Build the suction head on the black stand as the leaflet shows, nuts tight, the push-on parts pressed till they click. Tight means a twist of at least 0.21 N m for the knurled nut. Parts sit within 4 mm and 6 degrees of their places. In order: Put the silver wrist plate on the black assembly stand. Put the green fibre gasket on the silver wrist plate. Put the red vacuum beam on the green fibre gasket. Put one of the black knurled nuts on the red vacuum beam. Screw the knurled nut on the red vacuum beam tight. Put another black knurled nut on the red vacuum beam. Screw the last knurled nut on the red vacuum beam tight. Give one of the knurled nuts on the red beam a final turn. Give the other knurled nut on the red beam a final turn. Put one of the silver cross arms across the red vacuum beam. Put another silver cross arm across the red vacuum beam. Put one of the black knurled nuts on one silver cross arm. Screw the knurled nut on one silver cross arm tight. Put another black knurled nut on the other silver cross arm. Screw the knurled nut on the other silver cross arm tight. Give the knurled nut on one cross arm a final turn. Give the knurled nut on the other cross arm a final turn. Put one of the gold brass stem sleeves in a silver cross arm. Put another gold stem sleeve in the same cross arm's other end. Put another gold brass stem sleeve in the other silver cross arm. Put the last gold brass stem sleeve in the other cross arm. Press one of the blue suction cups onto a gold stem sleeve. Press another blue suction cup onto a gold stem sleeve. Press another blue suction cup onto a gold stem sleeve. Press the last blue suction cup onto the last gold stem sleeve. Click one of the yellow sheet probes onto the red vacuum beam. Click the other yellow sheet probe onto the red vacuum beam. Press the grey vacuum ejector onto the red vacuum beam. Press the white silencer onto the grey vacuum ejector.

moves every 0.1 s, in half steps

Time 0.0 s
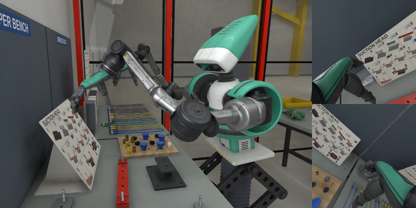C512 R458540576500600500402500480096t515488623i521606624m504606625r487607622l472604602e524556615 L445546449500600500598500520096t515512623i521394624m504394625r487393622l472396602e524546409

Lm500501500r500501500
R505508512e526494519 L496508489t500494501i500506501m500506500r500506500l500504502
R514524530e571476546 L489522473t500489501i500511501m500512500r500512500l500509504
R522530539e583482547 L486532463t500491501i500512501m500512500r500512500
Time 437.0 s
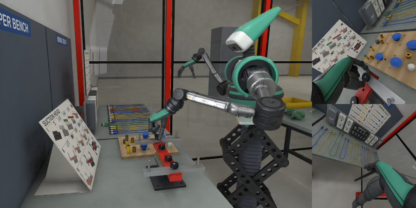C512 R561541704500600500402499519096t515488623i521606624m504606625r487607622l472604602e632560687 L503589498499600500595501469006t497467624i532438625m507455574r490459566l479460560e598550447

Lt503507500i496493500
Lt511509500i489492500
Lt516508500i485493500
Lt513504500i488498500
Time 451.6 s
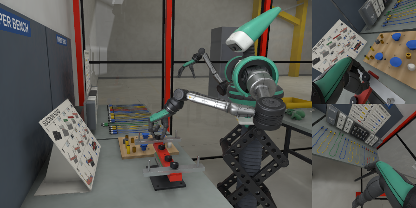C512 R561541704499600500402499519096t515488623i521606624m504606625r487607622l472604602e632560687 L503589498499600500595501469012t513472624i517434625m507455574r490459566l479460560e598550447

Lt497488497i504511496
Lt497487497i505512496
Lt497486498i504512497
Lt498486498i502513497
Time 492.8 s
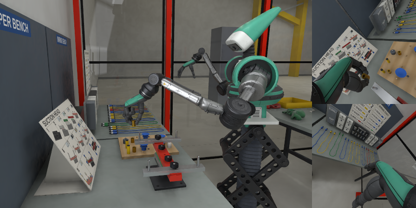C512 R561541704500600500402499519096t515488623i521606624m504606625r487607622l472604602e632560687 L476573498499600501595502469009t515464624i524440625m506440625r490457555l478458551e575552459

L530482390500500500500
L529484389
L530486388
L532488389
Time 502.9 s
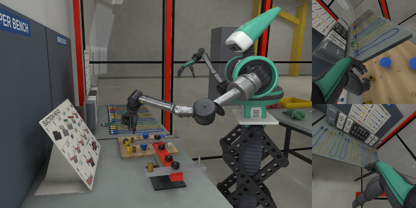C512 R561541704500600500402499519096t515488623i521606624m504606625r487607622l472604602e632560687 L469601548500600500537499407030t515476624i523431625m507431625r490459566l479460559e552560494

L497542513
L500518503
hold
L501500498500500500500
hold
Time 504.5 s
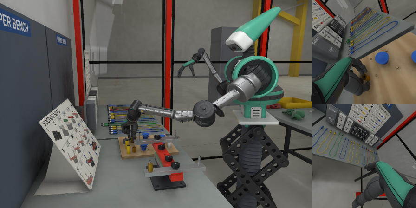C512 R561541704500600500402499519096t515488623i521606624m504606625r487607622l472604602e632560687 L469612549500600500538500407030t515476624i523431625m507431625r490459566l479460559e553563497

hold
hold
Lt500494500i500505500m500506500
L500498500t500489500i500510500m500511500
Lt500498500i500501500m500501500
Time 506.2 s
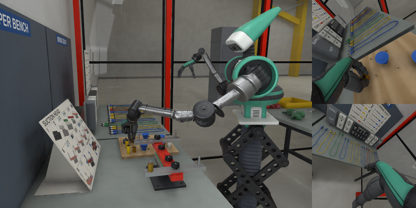C512 R561541704500600500402499519096t515488623i521606624m504606625r487607622l472604602e632560687 L469612549500600500538500407009t515466623i523441625m506442624r490460560l479460555e553563497

L501494498r500499497l500500498
L503476497
L505454491t500491497l500499498
L515430476502498501500
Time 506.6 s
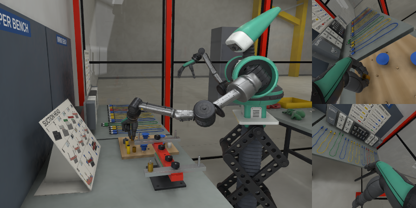C512 R561541704500600500402500519096t515488623i521606624m504606625r487607622l472604602e631560687 L469607549500600500538500407009t515466624i523441625m506442625r490460557l479459552e553562495

L526418459r499499499
L537422440501496498500t501490497i499506498l500499499e524486429
L544432427501496498500t501489497m500505498r500498499
L549444418501496498500i499507498
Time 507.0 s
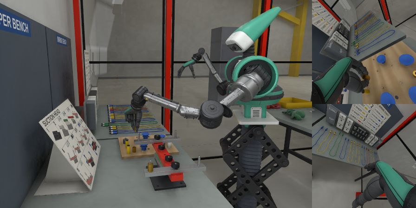C512 R561541704500600500402499519096t515488623i521606624m504606625r487607622l472604602e631560687 L476591537499600500540501408009t515465623i523441625m506442625r490458556l478458551e558560481

L553452417501496498500
L554458412501496498500
L555462411500496497500
L556466409500496497500
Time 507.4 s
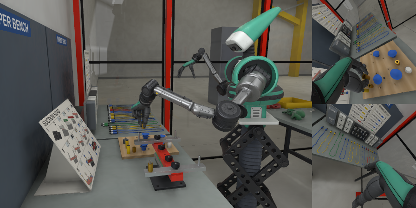C512 R561541704500600500402499519096t515488623i521606624m504606625r487607622l472604602e631560687 L485583521499600501543501410009t515465624i524441625m506442625r490457556l478458551e569557466

L558472408501496498500
L557476405
L557478405501496498500
L558480408e575454450
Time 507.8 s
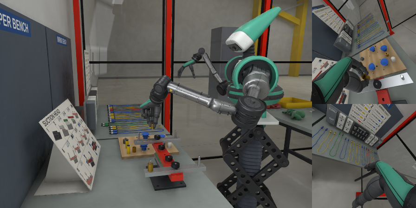C512 R561541704500600500402499519096t515488623i521606624m504606625r487607622l472604602e631560687 L498577499499600502546502411009t515466624i524441625m506442625r490457556l478458551e584549452

L556482409501498498500e571480467
L556484409501496498500e561512485
L558488408
L559490403498496499500
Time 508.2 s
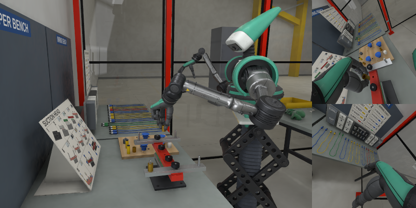C512 R561541704499600500402499519096t515488623i521606624m504606625r487607622l472604602e632560687 L509573483498600502548503412009t514466624i524441625m506442625r490457556l478458551e598550448

L560492402498496499500
L559494403500496497500
L559498403500496497500
L559502403500496497500
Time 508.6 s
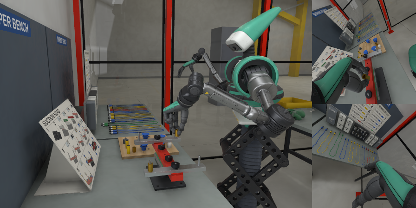C512 R561541704499600500402499519096t515488623i521606624m504606625r487607622l472604602e632560687 L522572460498600503551503414009t514466624i524441625m506442625r490457556l478458551e606558449

L559506403500496497500e530506501
L556512406500496497500t502488496i499507497e538486492
L554516412e540478489
L542522433e526486493
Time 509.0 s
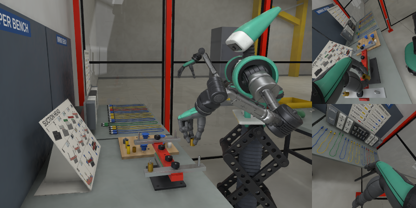C512 R561541704499600500402499519096t515488623i521606624m504606625r487607622l472604602e632560687 L533574441498600503553503415009t515465624i524441625m506442625r490457556l478458551e613557449

L527526455
L513518477
hold
hold
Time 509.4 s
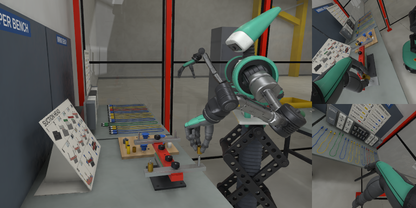C512 R561541704500600500402499519096t515488623i521606624m504606625r487607622l472604602e632560687 L537577435499600503553503415009t515465624i524441625m506442625r490457556l478458551e615556449

hold
L500500500
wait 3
L500500500499498502500
L500504497496498502500
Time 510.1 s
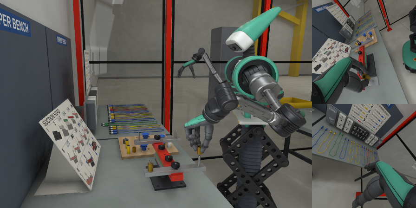C512 R561541704500600500402499519096t515488623i521606624m504606625r487607622l472604602e632560687 L537577435499600502553502415009t515465624i524441625m506442625r490457556l478458551e615557449

L501506496
L500506497
L498506499499500502500
L500504500
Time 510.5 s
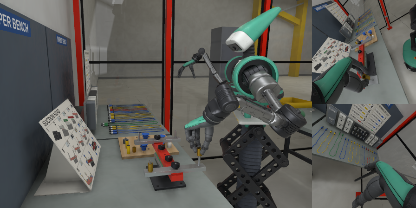C512 R561541704500600500402499519096t515488623i521606624m504606625r487607622l472604602e632560687 L537579434498600500554501416009t515465624i524441625m506442625r490457556l478458551e616557449

L500504500
L500504500
L500506500
L500508500t503489496i498508497
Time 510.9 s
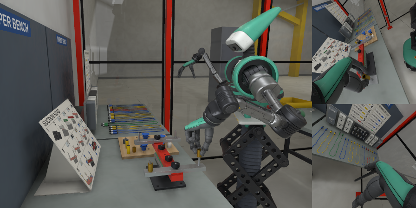C512 R561541704500600500402499519096t515488623i521606624m504606625r487607622l472604602e632560687 L537580434498600500554501416009t515465624i524441625m506442625r490457556l478458551e616558449

L500510500
L500510500
L500510500
L500510500
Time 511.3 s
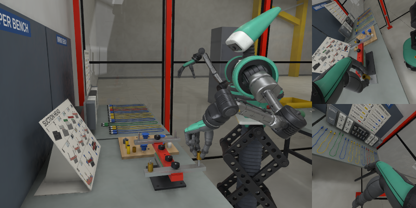C512 R561541704500600500402499519096t515488623i521606624m504606625r487607622l472604602e632560687 L537582434498600500554501416009t516466623i524441625m506442625r490457556l478458551e616558449

L500512500t501492498i499506498m500502499
L500512500
L502512501
L500510500
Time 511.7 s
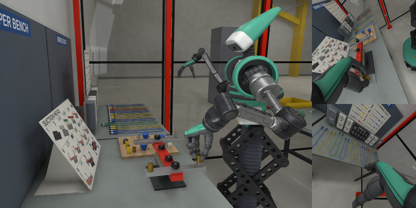C512 R561541704500600500402499519096t515488623i521606624m504606625r487607622l472604602e632560687 L537585434498600500554501416010t516466624i524441625m506442625r490457556l478458551e617559450

L500510500
L500510500
L501510498
L501506498
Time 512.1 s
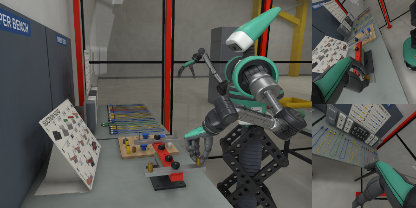C512 R561541704500600500402499519096t515488623i521606624m504606625r487607622l472604602e632560687 L537587434498600500554501416009t516466624i524441625m506442625r490457556l478458551e617560450

L500504500
L500504500
L500504500
hold
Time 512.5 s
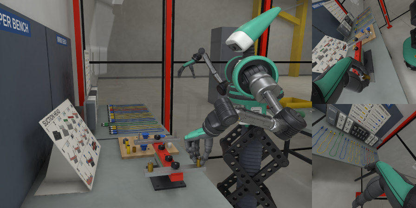C512 R561541704500600500402499519096t515488623i521606624m504606625r487607622l472604602e632560687 L537588434498600500554501416009t516466624i524441625m506442625r490457556l478458551e617560451

hold
Lt501494499i499504499m500501500
Lt500498500i500501500
Lt500501500i500499500m500499500
Li500499500m500499500
Lt500502500i500498500m500498500
Lt500502500i500498500m500497500
Lt500505500i500495500m500494500r500501501l500501501
Lt500504500m500494500r500503503
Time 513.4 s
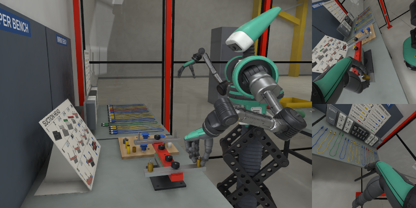C512 R561541704500600500402499519096t515488623i521606624m504606625r487607622l472604602e632560687 L537588434498600500554501416018t515470624i524437625m506438625r490458556l478458551e617560451

Lr500502506l501502505
Li500498500l501501503
Lt500501500r500500503l501501506
Lr500500502
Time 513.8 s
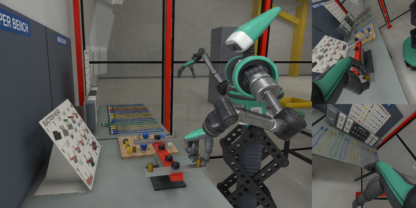C512 R561541704500600500402499519096t515488623i521606624m504606625r487607622l472604602e632560687 L537588434498600500554501416024t515473624i524434625m506433625r490460562l479460556e617560451

Lr500500502l500501504
Lr500500502
Lr500500502
L500496500t500503500i499497500m500497500
L500476500r500500501
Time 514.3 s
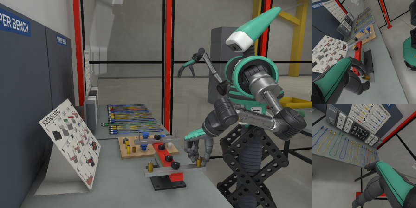C512 R561541704500600500402499519096t515488623i521606624m504606625r487607622l472604602e632560687 L537588434498600500554501416026t515474624i524433625m506433625r490460565l479461560e617560450

L503452503i500498500
L511434515e505484491
L520430535e523480491
L524450566501492498500e539498503
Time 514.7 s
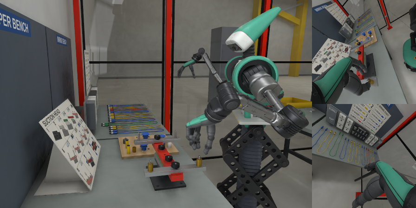C512 R561541704500600500402499519096t515488623i521606624m504606625r487607622l472604602e631560687 L538578436497600500554501416030t515476624i524431625m506431625r490460565l479461560e619557449

L521474595501484498500e542522519
L512490611501482498500e538532526
L501498615501480498500e529530524
L491502615501480498500e522522518
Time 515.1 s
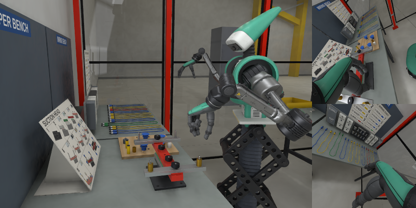C512 R561541704500600500402499519096t515488623i521606624m504606625r487607622l472604602e632560687 L542572459498600499564500423030t515476624i524431625m506430625r490460565l479461560e627562453

L487506614503480500500
L484508614503482500500
L483510613502480501500e491514508
L478512612502480501500e483508502
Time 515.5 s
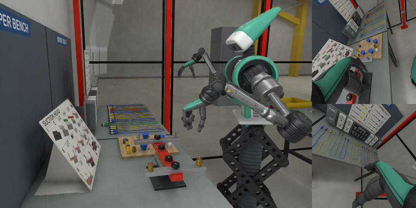C512 R561541704500600500402499519096t515488623i521606624m504606625r487607622l472604602e632560687 L539574482499600499574500433030t515476624i524431625m506430625r490460565l479461560e628565455

L474514611502480501500
L471516611502480501500
L470520610502480501500
L465522609502482501500
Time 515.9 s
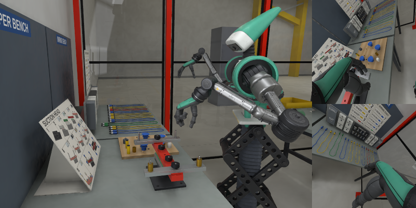C512 R561541704500600500402499519096t515488623i521606624m504606625r487607622l472604602e632560687 L535577503500600499582500443030t515476624i524431625m506430625r490460566l479461560e619561451

L465524603502482501500
L469522578502484501500
L477518553502490501500
L481516542502492501500
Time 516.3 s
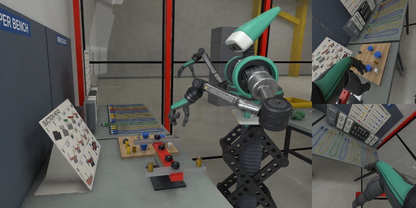C512 R561541704500600500402500519096t515488623i521606624m504606625r487607622l472604602e632560687 L528582523500600499588499453030t515476624i524431625m506430625r490460566l479461560e602549446

L482516537502492501500
L479516535502490501500e450486508
L470526543502488501500e451568537
L461538561502486501500e443616567
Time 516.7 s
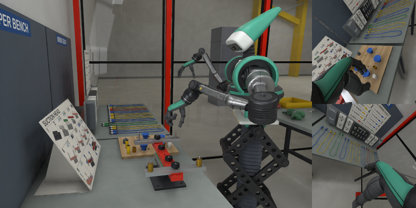C512 R561541704499600500402499519096t515488623i521606624m504606625r487607622l472604602e632560687 L524586531500600500591500459030t515476624i524431625m506430625r490460566l479461560e591548449

L452554564500484500500
L446568554500484500500
L449570533499488502500
L461560510499494502500
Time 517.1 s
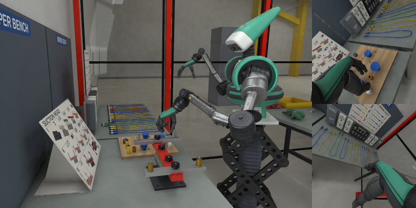C512 R561541704500600500402500519096t515488623i521606624m504606625r487607622l472604602e631560687 L515597542501600501595499468030t515476624i524431625m506430625r490460566l479461560e582567464

L475542495
hold
L498506496
hold
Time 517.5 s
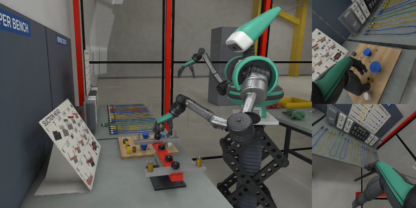C512 R561541704499600500402499519096t515488623i521606624m504606625r487607622l472604602e632560687 L511604543500600500595500469030t515476624i524431625m506430625r490460566l479461560e582569465

hold
hold
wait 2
L501514498
L501530498
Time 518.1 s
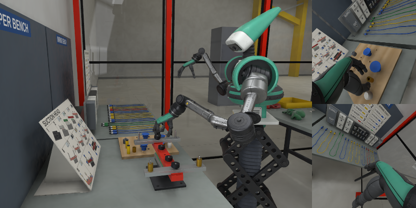C512 R561541704500600500402499519096t515488623i521606624m504606625r487607622l472604602e631560687 L511605542500600500595500469030t515476624i524431625m506430625r490460566l479461560e583569465

L500536500
L500532500
L500520500
hold
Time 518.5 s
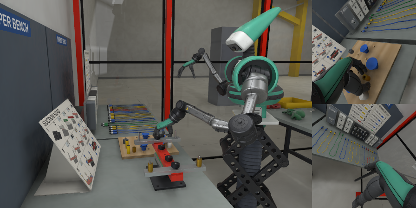C512 R561541704500600500402499519096t515488623i521606624m504606625r487607622l472604602e631560687 L511612542500600500595500469030t515476624i524431625m506430625r490460566l479461560e584571465

L500500500
hold
Lt500498500i500502500m500502500
Lt500492500i500507500m500508500
Lt500489500i500511500m500511500
Lt500498500i499500500m500501500
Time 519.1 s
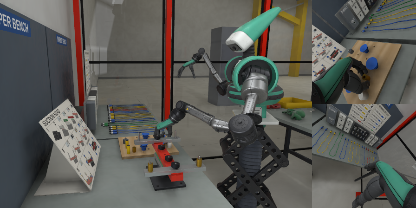C512 R561541704500600500402499519096t515488623i521606624m504606625r487607622l472604602e631560687 L511612542500600500595500469017t515469624i524437625m506438625r490460566l479461560e584571465

Lt501494498i499503499m500502499r500499499l500500499
Lt500501500i500504500m500504500r500500501l501500500
Lt500497500i500503500m500503500r499500500
L500496500t501493498i500503499m500503499r500500498l500499498
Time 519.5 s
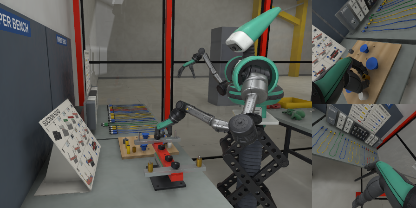C512 R561541704500600500402499519096t515488623i521606624m504606625r487607622l472604602e631560687 L511612542500600500595500469013t515468624i524440625m506440625r490460566l479461559e584571465

L500478500t501488496i499503498m500503498r500500497l500500497
L500456497r500500497l501500497
L491434485i499506498m499505498r500500497l501499498
L483422468t501491498r500500497l501499498
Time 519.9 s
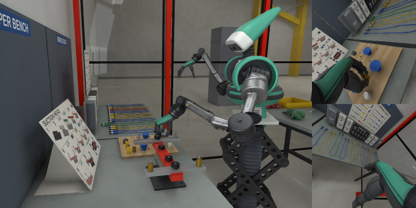C512 R561541704500600500402499519096t515488623i521606624m504606625r487607622l472604602e631560687 L511606542500600500595500469010t515464623i524439625m507440625r490460562l479461556e583568464

L471422447502500501500i499507499m500506498r500500497l500500498
L462432433t501490497i499507498m500505498r500500497l500500498
L456440425t501489496m500505498l500500498
L454444421499500502500t502488496r500499498l500499498
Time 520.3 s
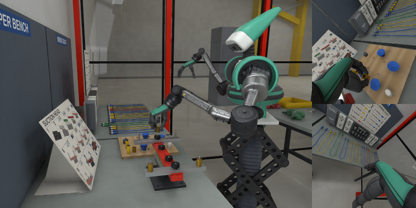C512 R561541704500600500402499519096t515488623i521606624m504606625r487607622l472604602e631560687 L504591530499600501595501469009t515465623i524440625m506441625r490460559l479460554e582559458

L452448419
L452450419
L452454417502500501500i498507498r499499499l500499499
L452458417
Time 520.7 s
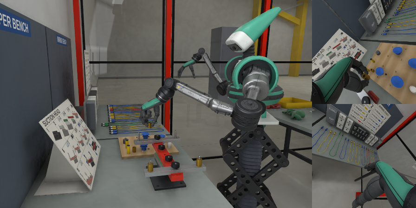C512 R561541704499600500402499519096t515488623i521606624m504606625r487607622l472604602e631560687 L492579511499600501595502469009t515464623i524440625m506441625r490459557l479459552e582552454

L450468415500500503500
L452478419r500499499
L464498440
L478514464
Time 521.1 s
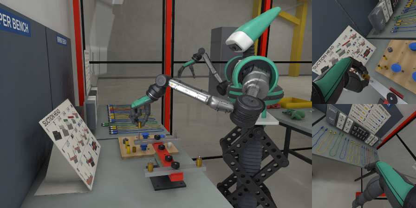C512 R561541704499600500402499519096t515488623i521606624m504606625r487607622l472604602e631560687 L482575495498600501595503469009t515464623i524440625m506441625r490458556l478458551e581549454

L491516482
hold
hold
L500500500
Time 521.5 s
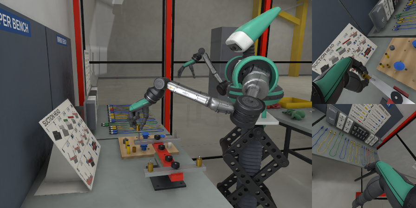C512 R561541704500600500402499519096t515488623i521606624m504606625r487607622l472604602e631560687 L481577493497600501595503469009t515464623i524440625m506441625r490458556l478458551e581550454

hold
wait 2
L502500501
L503502503503500500500
L505504504504500501500
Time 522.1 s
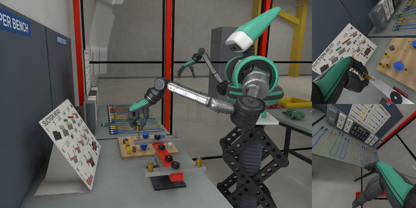C512 R561541704500600500402499519096t515488623i521606624m504606625r487607622l472604602e631560687 L482577493498600502595503469009t515464623i524440625m506441625r490458556l478458551e581550454

L505504504504500501500
L503504503503500503500
L502504501
L500504500
